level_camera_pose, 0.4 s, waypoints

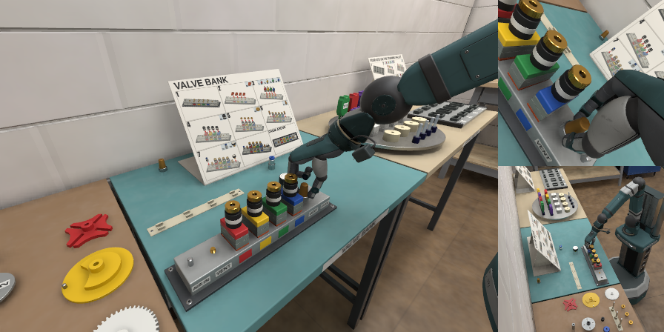R 118 297 433, 0 100 0, -85 0 53, 9, tips 15 30 125, 15 64 125, 7 45 69. Base. Camera 360, -1 47 88, 100 2 0
R529574358500600500415500553009t500500500i500500500m500500500 B500500500

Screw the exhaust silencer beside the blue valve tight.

R529574358500600500415500553007t486503500i513499500m500500499
